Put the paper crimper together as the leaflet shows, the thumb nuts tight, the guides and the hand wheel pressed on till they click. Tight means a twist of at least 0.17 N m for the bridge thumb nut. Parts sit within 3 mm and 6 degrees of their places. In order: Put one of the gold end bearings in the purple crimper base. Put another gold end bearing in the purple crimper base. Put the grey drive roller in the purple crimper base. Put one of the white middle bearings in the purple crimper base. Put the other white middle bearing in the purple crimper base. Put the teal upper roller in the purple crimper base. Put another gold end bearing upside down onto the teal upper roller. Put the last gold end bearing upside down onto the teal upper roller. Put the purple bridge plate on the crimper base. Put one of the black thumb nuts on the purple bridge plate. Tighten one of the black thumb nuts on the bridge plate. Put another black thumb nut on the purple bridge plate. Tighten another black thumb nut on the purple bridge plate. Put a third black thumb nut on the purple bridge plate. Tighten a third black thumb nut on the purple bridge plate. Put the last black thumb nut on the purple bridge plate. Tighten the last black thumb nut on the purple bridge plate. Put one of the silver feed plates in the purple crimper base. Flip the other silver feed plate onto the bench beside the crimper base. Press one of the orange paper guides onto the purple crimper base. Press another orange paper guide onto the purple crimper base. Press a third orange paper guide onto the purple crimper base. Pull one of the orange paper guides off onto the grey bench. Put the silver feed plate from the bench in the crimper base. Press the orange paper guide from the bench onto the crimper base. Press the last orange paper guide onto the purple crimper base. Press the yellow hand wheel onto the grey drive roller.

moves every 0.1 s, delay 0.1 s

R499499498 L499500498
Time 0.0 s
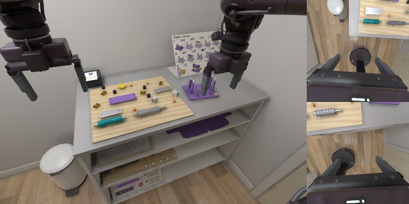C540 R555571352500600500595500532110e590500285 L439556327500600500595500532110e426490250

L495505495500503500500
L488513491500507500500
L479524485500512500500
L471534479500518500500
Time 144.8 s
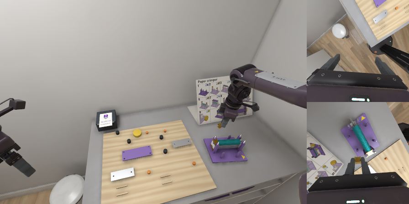C540 R591642376500600500462499408019e603551308 L404600302500600499589499455110e386513229

B504514476
B501505490
hold
hold
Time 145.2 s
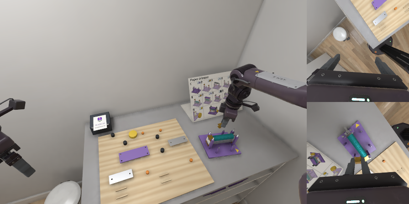C540 R591642376500600500462500408019e604551306 L404600302501600500589499455110e385513231

hold
hold
hold
R501490497502503502500
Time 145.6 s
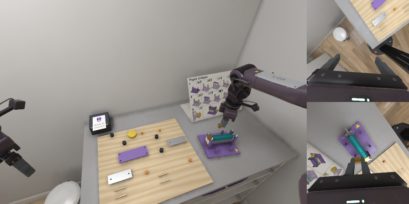C540 R590642376499600500462499408019e602551306 L403599302500600500589500455110e384513231

R506483496504508505500
R512485496507516510500
R514492496510523515500
R517498496512526516500
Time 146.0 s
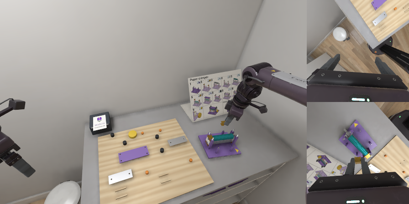C540 R594637375489599509446501416019e609551299 L404599302500600500589499455110e385513230

R519501496514526515500
R518503498517526513500
R518504498519526511500
R519503498519527510500
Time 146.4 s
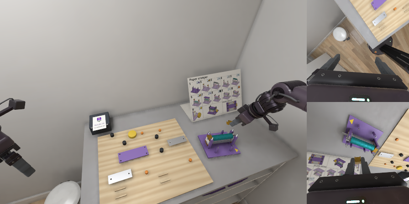C540 R602639375478590537417503444019e621556279 L403599302500600500589500455110e384513231

R520505497519526509500e509509458
R519512497517523508500e505509470
R515519498514519507500e502505484
R509525498509511504500e500500502
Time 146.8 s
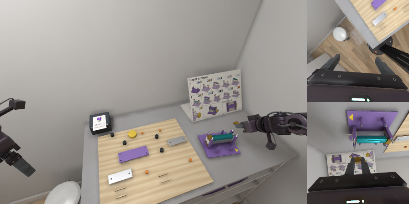C540 R610643374486574565402500479019e625559261 L403599302500600500589499455110e384513232

R503527499e498495516
R499517499
hold
hold
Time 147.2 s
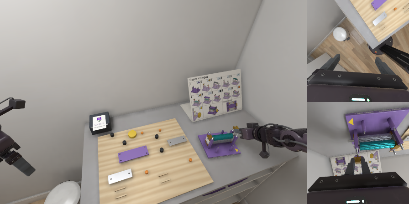C540 R612652374489570570401499485019e625558263 L403599302500600500589499455110e384513231

hold
hold
R500499499
R500500500
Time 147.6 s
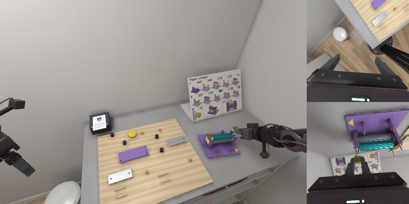C540 R612651374489570570401499485019e625558263 L403599302500600500589500455110e384513232

R500499500
hold
R499498499
hold
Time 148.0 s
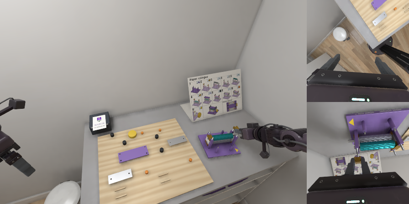C540 R612652374489570570401499485019e625558263 L403599302500600500589499455110e384513231

hold
hold
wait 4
R500503497
R500508496
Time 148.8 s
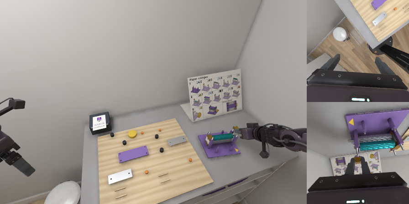C540 R612652374489570570401499485019e625558264 L403599302500600500589499455110e384513231

R499510497
R499509498e498497513
R500507498e498496513
R500506498
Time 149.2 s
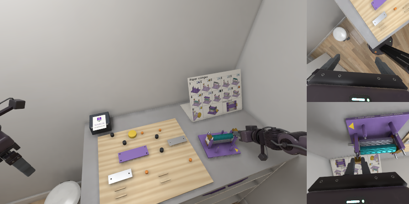C540 R612656374489570570401499485019e624558267 L403599302500600500589500455110e384513231

R499503499
R499501499
R500501498
R500501498
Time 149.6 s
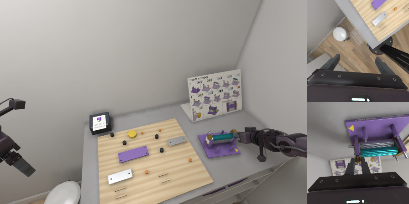C540 R612658374489570570401499485019e624557269 L403599302500600500589499455110e384513231

R499500498499500500500
hold
hold
hold
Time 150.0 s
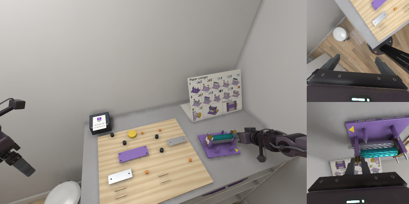C540 R612659374489571569401499485019e624557270 L403599302500600500589499455110e384513231

hold
hold
R499498498
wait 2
R500500498
R500503498
R500505498e498499510
R499505497e498499510
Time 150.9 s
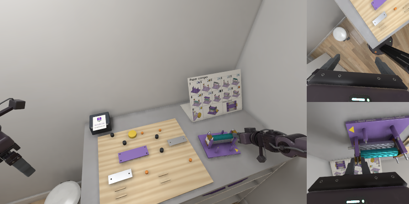C540 R612660374489571570401499485019e624557270 L403599302500600500589499455110e384513231

R500503497
hold
hold
hold
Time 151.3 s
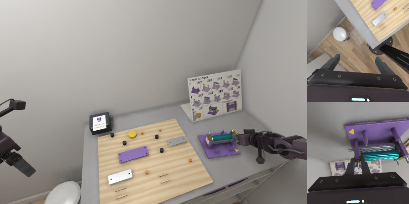C540 R612662373489571570401499485019e623557272 L403600302500600500589499455110e384513231

R500498498500500499510
hold
hold
hold
hold
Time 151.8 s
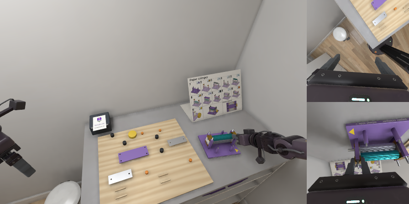C540 R612662373489571570401500485019e623557272 L403600302500600500589499455110e384513231

R499498499
R499492499
R499479499
R495467498500501501500
